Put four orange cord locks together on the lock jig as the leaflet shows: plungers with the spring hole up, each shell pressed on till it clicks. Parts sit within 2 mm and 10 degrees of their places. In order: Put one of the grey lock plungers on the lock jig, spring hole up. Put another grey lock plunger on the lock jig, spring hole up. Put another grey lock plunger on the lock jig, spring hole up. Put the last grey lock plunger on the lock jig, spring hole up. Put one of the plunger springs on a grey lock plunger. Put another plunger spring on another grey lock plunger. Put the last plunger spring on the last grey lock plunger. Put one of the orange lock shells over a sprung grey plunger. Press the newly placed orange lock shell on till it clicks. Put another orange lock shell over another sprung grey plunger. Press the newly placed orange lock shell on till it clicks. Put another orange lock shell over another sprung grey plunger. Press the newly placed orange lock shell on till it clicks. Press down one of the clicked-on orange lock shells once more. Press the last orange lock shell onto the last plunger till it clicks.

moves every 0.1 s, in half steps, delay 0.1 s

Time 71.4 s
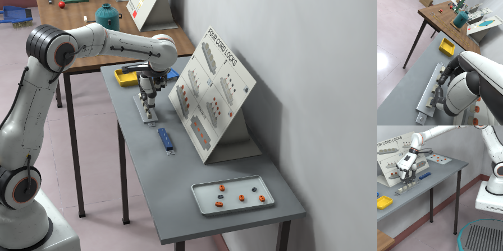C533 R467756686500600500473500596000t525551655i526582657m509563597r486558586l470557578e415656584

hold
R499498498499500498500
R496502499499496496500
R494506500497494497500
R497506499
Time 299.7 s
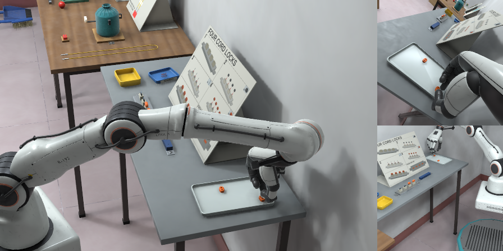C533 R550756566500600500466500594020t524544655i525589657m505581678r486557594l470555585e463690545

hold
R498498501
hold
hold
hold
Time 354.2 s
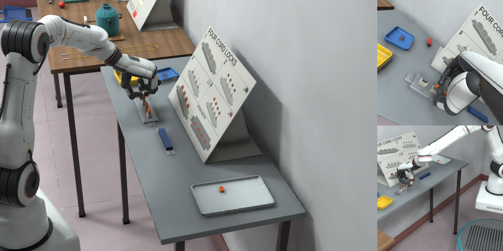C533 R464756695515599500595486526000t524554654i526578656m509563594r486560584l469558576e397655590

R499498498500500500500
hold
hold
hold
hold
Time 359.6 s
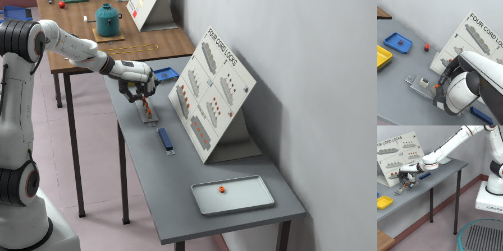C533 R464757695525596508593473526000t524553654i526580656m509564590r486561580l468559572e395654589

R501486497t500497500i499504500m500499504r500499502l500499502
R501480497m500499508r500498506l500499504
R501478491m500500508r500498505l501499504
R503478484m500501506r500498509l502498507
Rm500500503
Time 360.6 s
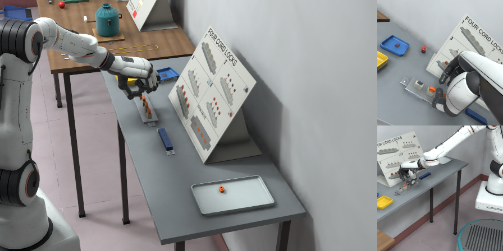C533 R464752693525596508593474526003t524549654i525585656m509563603r486557593l469556583e395652585

R508492480500500513500m500499502l501499501
R515492470501500527500
R517496463501500535500
R515502470500500532500
R508504480501498521500
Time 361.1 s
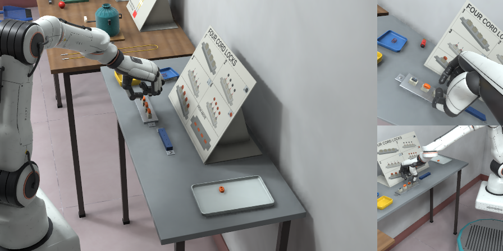C533 R466752687505600508596493526002t524549654i525585656m509562605r486557594l470555584e397650579

R503504491501498510500
hold
hold
hold
R499504498
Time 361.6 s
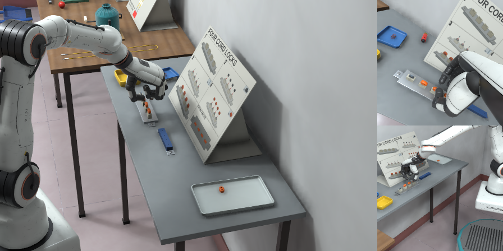C533 R467753685498600508596500527002t524549654i525585656m509562605r486557594l470555584e398650579

R499510498
R499514498
R501512497
R501510497
R499506498
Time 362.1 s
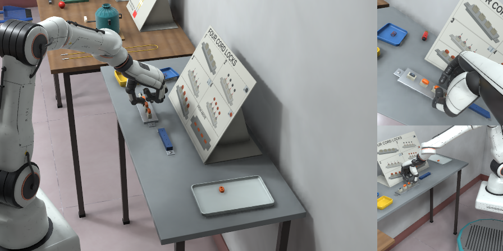C533 R467757685498600508596500527002t524549654i525585656m509562605r486557594l470555584e399651580

R499506498
R499504498
hold
hold
Rt500503500i500498500
Rt500505500i500496500
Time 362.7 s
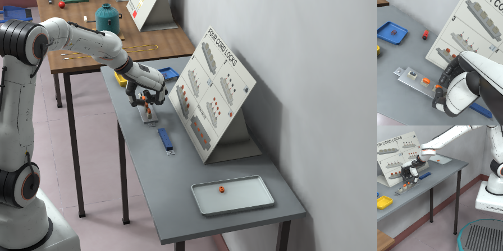C533 R467758685498600508596500527002t524550654i526584656m509562605r486557594l470555584e399651581

Ri500495500
Rt500504500i501495500
Rt500503500i501495500
Rt500500499i500499499
Rt500501498i500498498m500500496r500500496l500501497
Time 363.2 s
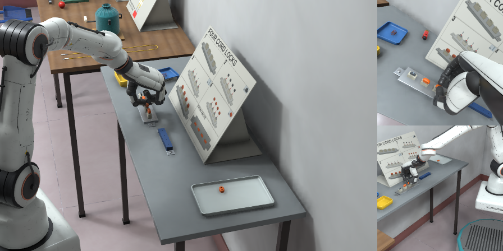C533 R467758685498600508596500526000t524554655i526580657m509562605r486557594l470555584e399651581

Rl501501496
Rt500503499i500497499m500500495r500500496
Rm500500495r500500496l501501497
Rr500500496l500501497
Rt501503499m500500496r500501496l500501497
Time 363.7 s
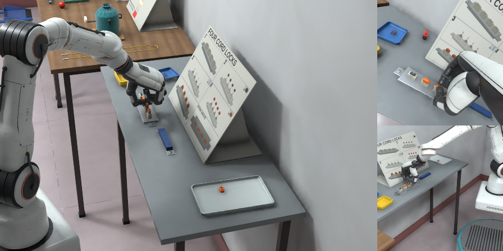C533 R467758685498600508596500526000t524554654i526579656m509562597r486557587l470557579e399651581

Rm500501497l500501497
Rr499502498
hold
R499496498498500501500
R499496498489500497500
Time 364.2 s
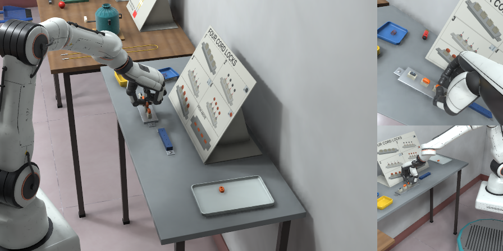C533 R466758685498600508596500526000t525554654i526579656m510563594r486559584l469558576e399651581

R498496501479500494500
R499498503477500493500
R499498503479500494500
hold
R499500498
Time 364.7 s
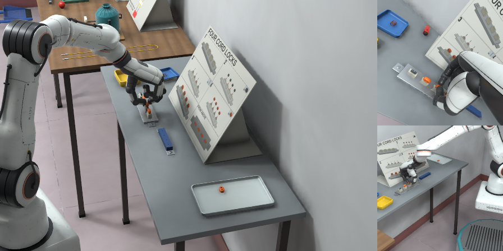C533 R467758685502600491597500526000t525554654i526579657m510563594r486559584l469558576e400654588

hold
R499500498
R499500498
hold
hold
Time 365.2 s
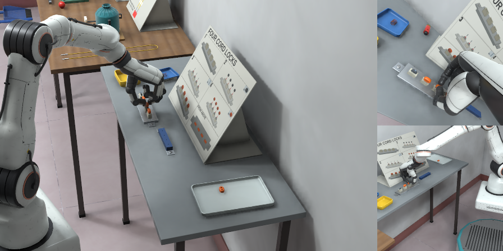C533 R467758685502600491596500526000t525554654i526579656m510563594r486559584l469558576e400654588

R499500496
R497500497
hold
hold
hold
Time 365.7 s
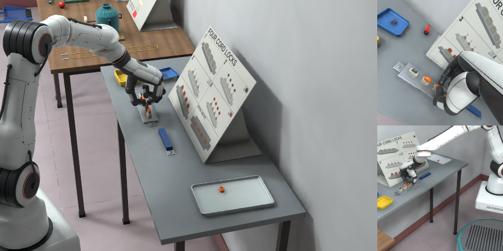C533 R466758685502600491596500526000t525554654i526579656m510563594r486559584l469558576e400654588

Rt500501500i500499500
Rt500501500i500499500
Rt500499500i500501500
Rt500498500i500502500
Rt500497500i500503500
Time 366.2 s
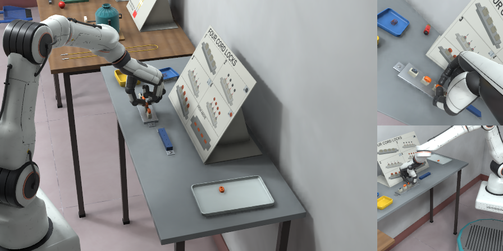C533 R466758685502600491597500526000t524553655i526580656m510563594r486559584l469558576e400654588

Rt500497500i499503500
Rm500500501r500500501
Rm500500503r500498504l501498503
R499496498i500501500r500499507l500498505
R499492498m499500503r500499506l500498506
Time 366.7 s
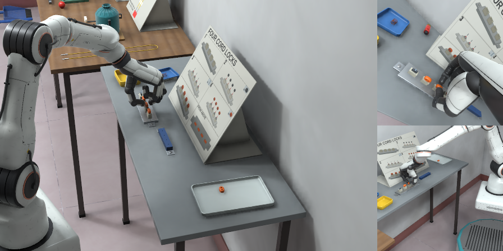C533 R466758685502600491597500526002t524550655i525584657m510563597r486557588l469556579e400654588

R499488498m499500503r500500503l501499505
R501484497m500500503r500500503
R502480493m500500503l501500502
R502478487m500500503
R502482487m500500503r500500501
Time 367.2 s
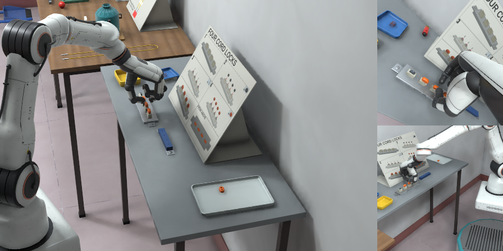C533 R467754684502600491596500526002t524550655i525584657m509562601r486557593l470555584e399653586

R501490491m500500503
Rm500500503
hold
hold
R501484496t500495500i499505500
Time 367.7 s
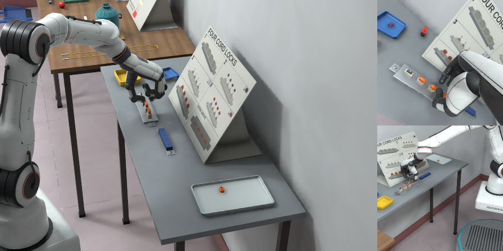C533 R467753683502600491597500526002t524550655i525584657m509562605r486557594l470555584e399652585

R503470489500498500500
R513466458500492500500
R523470425500482500500t500498500i500501500
R533478396503474501500
R533486385503468501500
